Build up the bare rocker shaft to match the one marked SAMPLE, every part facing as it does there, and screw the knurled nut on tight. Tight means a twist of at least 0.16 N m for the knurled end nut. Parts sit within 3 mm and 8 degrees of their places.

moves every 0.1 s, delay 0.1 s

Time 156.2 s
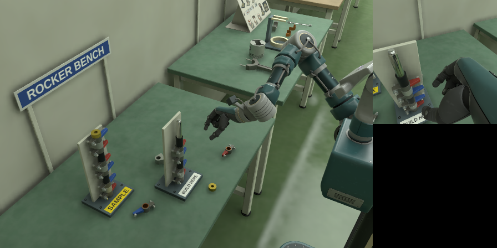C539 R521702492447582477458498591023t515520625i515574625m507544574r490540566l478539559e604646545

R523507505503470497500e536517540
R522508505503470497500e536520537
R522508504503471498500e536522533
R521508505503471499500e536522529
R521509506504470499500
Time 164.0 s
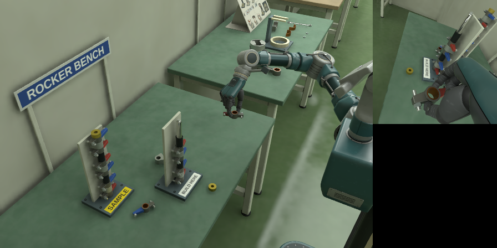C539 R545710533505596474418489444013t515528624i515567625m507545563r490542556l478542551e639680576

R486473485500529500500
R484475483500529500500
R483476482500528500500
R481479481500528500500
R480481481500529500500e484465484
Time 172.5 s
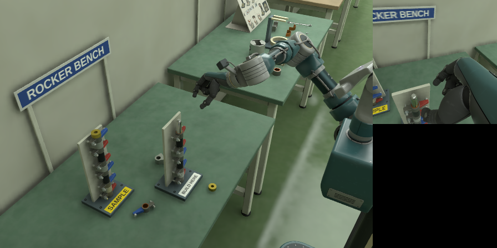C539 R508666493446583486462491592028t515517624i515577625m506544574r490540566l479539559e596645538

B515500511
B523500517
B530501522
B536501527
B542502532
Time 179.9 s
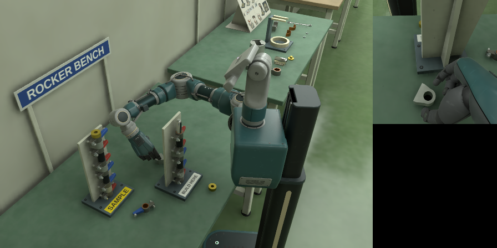C539 R466759523534587535552514416028t515517624i515577625m506544574r490540566l479539559e495708576

R505518499
R503513500
R502507499
hold
hold
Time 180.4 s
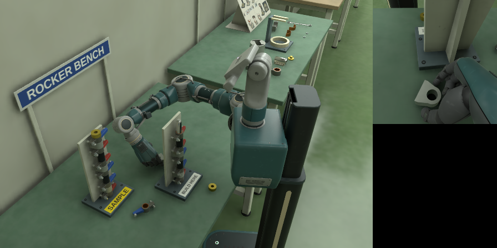C539 R468766523534587535552514416028t515517624i515577625m506544574r490540566l479539559e496711576

Rt500503500i500498500
Rt500509500i500493500
Rt500512500i500489500
Rt500511500i500489501
Rt500500499i500498500
Rt500505498i501495498m500500499r500500499l500500499
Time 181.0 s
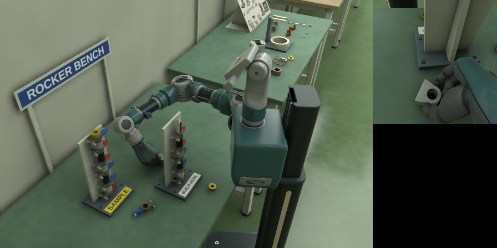C539 R468766523534587535552514416017t515525625i515570626m506544574r490540566l479539559e496711576

Rt501512496i502489496m500500497r500500497l501500497
Rt502517496i502486496
Rm500500497r500500497l501501497
Rt501516496i501485496m500500497r500500497l500500498
Rm500500497l500500498
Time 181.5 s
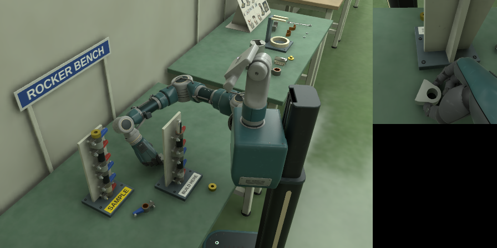C539 R468766523534587535552514416015t515526624i516569625m506544570r490540563l479540556e496711576

Rm500500497r500500497l500500498
Rm500500497l500501498
R501498499m500500497r500500497l500501498
R500490499
R499479498m500500497r500501498l500501498
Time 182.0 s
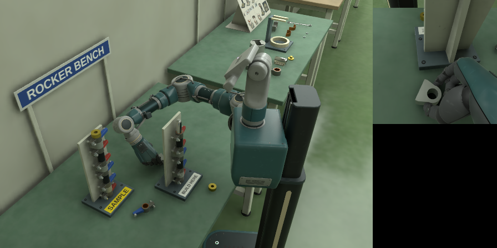C539 R468765523534587535552514416015t515526624i515569625m506544566r491540559l479540553e496711576

R497467498e497483501
R496458497500502500500
R494449497501509500500m500501499r499501499l500501499
R493445497501517500500
R492448498500524500500
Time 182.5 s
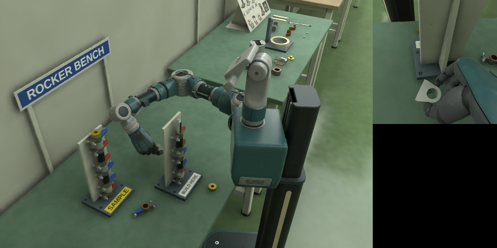C539 R465745522536587532545514412015t515526624i515569625m506544563r490541557l478542551e495701578

R493456498500528500500r500502499
R494461499500530499500e515483514
R495463499500530499500
R495463499500530500500
R495463499500529500500
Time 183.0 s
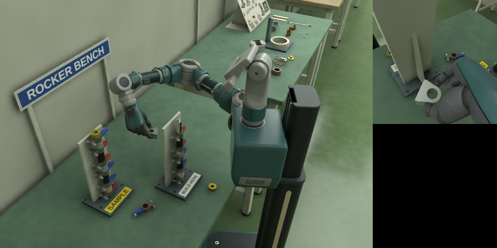C539 R462723521548587510495514401015t515526624i515569625m506545562r490543556l478542550e503693585

R495463499500529500500
R496463499500530500500
R496463499500530500500e519483510
R495463498500530500500
R493464497500530499500
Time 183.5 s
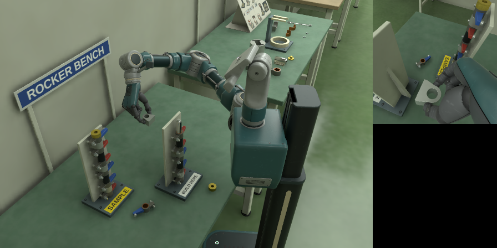C539 R458703520546587484445514418015t515526624i515569625m506545562r490543556l478542550e513685590

R491465496500530499500
R489466495500529500500
R488466494500530500500
R486468493500530500500
R484470491500530500500
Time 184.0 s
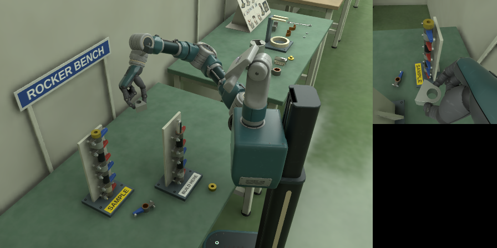C539 R452685517531587462410514459015t515526624i515569625m506545562r490543556l478542550e516677590

R481473490501530500500e495478492
R479475489501530500500e493475489
R477478487500530500500
R475481486500530500500
R473484486500530500500
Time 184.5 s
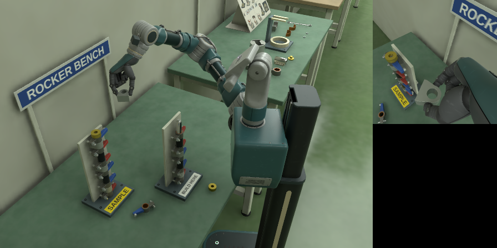C539 R439672512507587452402515511015t515526624i515569625m506545562r490543556l478542550e510665583

R472486485500530500500
R471489484500530500500
R470491483500530500500e481474467
R470494483501530500500e481475463
R470496483501530501500e479479458
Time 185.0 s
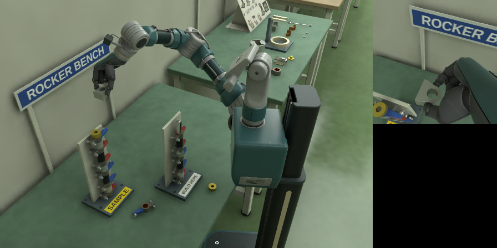C539 R422666505482587455422515560015t515526624i515569625m506545562r490543556l478542550e500651567

R467499481500529501500e476484453
R464500481500528500500e475487448
R465501481500522500500
R468502483500514500500
R475502487500507501500
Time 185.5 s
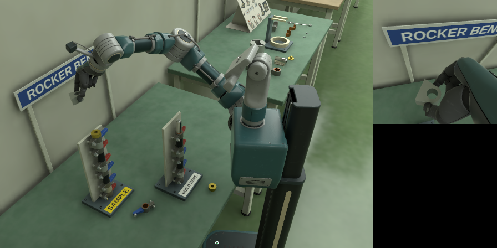C539 R403666496464588468457515589015t515526624i515569625m506545562r490543556l478542550e488646542

R482501491500503501500
R491499495
hold
hold
hold
